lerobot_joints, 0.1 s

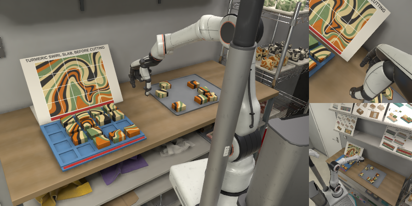R joints -13 7 111 7 30 -30, 623 180 95, 0 0 -100, 91 41 0, 53, tips 21 15 177, 22 117 178, 9 62 106, -14 57 93, -31 56 85. Torso joints 461. Base. Camera -507 507 724, 80 -29 -52, -32 -95 4
{"j1.pos": -13.2, "j2.pos": 7.0, "j3.pos": 111.3, "j4.pos": 7.3, "j5.pos": 30.2, "j6.pos": -29.8, "grip.pos": 39, "thumb_x.pos": 21.2, "thumb_y.pos": 15.3, "thumb_z.pos": 177.0, "index_x.pos": 21.5, "index_y.pos": 117.1, "index_z.pos": 177.9, "middle_x.pos": 8.8, "middle_y.pos": 62.0, "middle_z.pos": 105.5, "ring_x.pos": -13.7, "ring_y.pos": 57.4, "ring_z.pos": 93.4, "little_x.pos": -30.5, "little_y.pos": 55.7, "little_z.pos": 84.8, "t1.pos": 460.6, "forward.pos": 0.0, "left.pos": 0.0, "turn_left.pos": 0.0}

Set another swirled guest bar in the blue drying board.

{"j1.pos": -6.7, "j2.pos": 10.9, "j3.pos": 106.4, "j4.pos": 17.8, "j5.pos": 36.1, "j6.pos": -51.6, "grip.pos": 39, "thumb_x.pos": 21.3, "thumb_y.pos": 15.7, "thumb_z.pos": 177.0, "index_x.pos": 21.5, "index_y.pos": 117.3, "index_z.pos": 177.9, "middle_x.pos": 8.8, "middle_y.pos": 62.0, "middle_z.pos": 105.6, "ring_x.pos": -13.7, "ring_y.pos": 57.1, "ring_z.pos": 92.6, "little_x.pos": -30.1, "little_y.pos": 55.7, "little_z.pos": 84.1, "t1.pos": 460.6, "forward.pos": 0.0, "left.pos": 0.1, "turn_left.pos": 0.0}
